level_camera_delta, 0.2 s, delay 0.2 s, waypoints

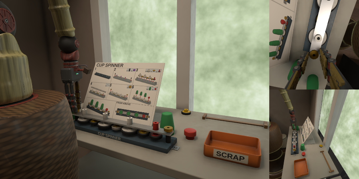R -280 251 849, 0 100 0, -27 0 -96, 36. Camera 338, -1 21 98, 100 4 0

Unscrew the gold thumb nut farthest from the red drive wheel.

R500501500499609501499
